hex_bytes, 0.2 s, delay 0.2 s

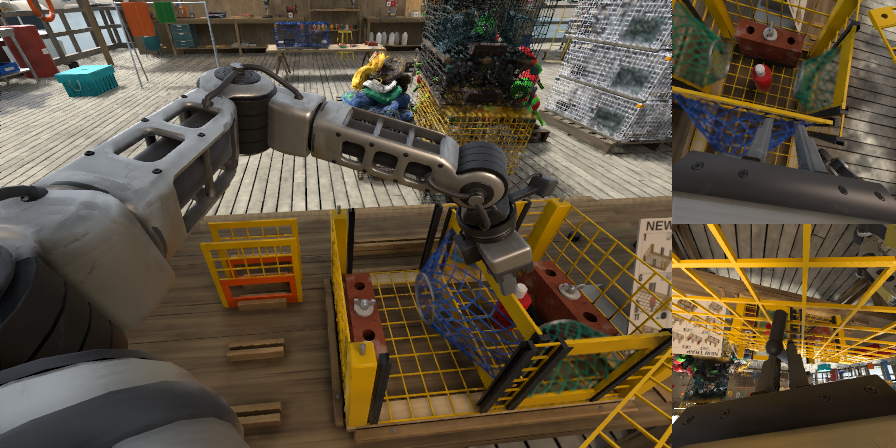R 468 271 -91, -24 69 68, -85 19 -49, 11. L 258 349 309, 46 89 4, 9 0 -100, 32. Base. Head 40 38. Camera 1348, 0 62 79, 100 0 0

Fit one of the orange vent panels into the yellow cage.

800800800800800800FF46096756F37F68067FAAF9800800800800800
